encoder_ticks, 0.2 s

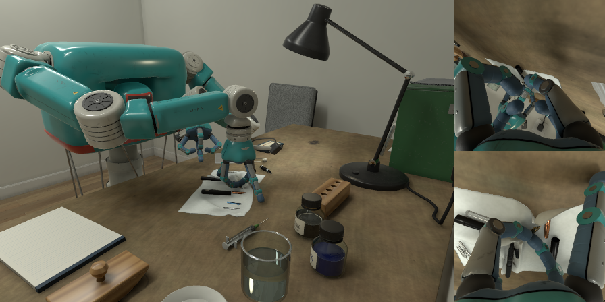R joints 78 8 -54 61 64 -98 166, 516 15 8, -1 1 -100, -26 -96 0, 0, tips 0 -5 111, 88 0 116, 0 5 111, -87 0 116. L joints 38 32 -55 144 -161 91 -133, 349 50 37, 54 -46 -70, -55 44 -71, 6, tips 0 0 123, 20 0 91, 0 -19 91, -19 0 91. Torso joints 310. Camera 930 -500 315, -63 72 -31, 75 66 -1
2936,2145,1435,2742,2774,937,3938,0,0,-5,111,88,0,116,0,5,111,-87,0,116,2483,2417,1423,3687,211,3080,530,6,0,0,123,20,0,91,0,-19,91,-19,0,91,310

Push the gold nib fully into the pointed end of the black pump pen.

2938,2145,1436,2744,2775,933,3939,0,0,-2,108,88,0,116,0,0,107,-87,0,116,2483,2417,1423,3687,211,3080,530,6,0,1,124,20,0,91,0,-20,91,-20,0,91,310
